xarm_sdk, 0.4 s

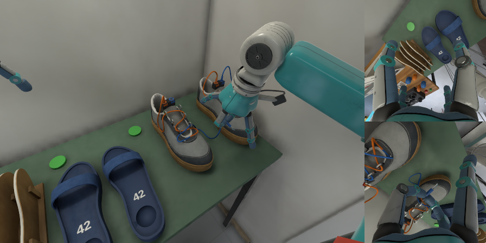R 340 -333 138, 21 0 -98, -9 100 -2, 1, tips 0 -7 112, 88 0 115, 0 8 112, -86 0 115. L 479 88 312, 0 0 -100, 0 -100 0, 126, tips 0 73 123, 73 0 123, 0 -73 123, -73 0 123. Base. Head -36 44. Camera 142 -48 463, 58 -42 -70, -59 -81 0
right.set_servo_cartesian([339.9, -333.4, 137.8, -179.0, 11.9, -174.7])
right.set_gripper_position(5)
right.move_thumb(0.0, -6.5, 111.7)
right.move_index(88.1, 0.0, 115.3)
right.move_middle(0.0, 7.6, 111.8)
right.move_ring(-86.3, 0.0, 115.3)
left.set_servo_cartesian([479.2, 88.2, 312.1, -180.0, 0.1, 0.0])
left.set_gripper_position(850)
left.move_thumb(0.0, 72.7, 123.1)
left.move_index(72.8, 0.0, 123.1)
left.move_middle(0.0, -72.8, 123.1)
left.move_ring(-72.8, 0.0, 123.1)
base.move(0.0, 0.0, 0.0)
head.move(-36.0, 44.4)

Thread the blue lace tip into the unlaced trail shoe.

right.set_servo_cartesian([343.0, -331.5, 138.0, -179.8, 12.2, -178.7])
right.set_gripper_position(0)
right.move_thumb(0.0, -3.3, 109.4)
right.move_index(90.5, 0.0, 113.2)
right.move_middle(0.0, 2.4, 108.4)
right.move_ring(-87.0, 0.0, 114.9)
left.set_servo_cartesian([479.2, 88.2, 312.2, -180.0, 0.1, 0.0])
